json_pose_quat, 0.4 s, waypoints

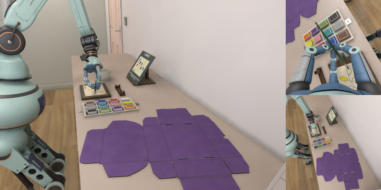R 322 -88 84, 0 -65 -76, -48 66 -57, 10, tips 0 -13 146, 10 6 145, -12 7 146. Base. Camera 237 -1127 418, 28 89 -35, 96 -30 0
{"arm": {"position": [0.322, -0.088, 0.084], "rotation": [0.085, 0.233, -0.908, 0.338], "gripper": 0.010, "thumb": [0.000, -0.013, 0.146], "index": [0.010, 0.006, 0.145], "middle": [-0.012, 0.007, 0.146]}, "base": [0.000, 0.000, 0.000]}

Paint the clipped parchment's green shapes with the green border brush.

{"arm": {"position": [0.325, -0.076, 0.084], "gripper": 0.000, "thumb": [0.000, -0.012, 0.146], "index": [0.006, 0.003, 0.143], "middle": [-0.009, 0.007, 0.146]}}
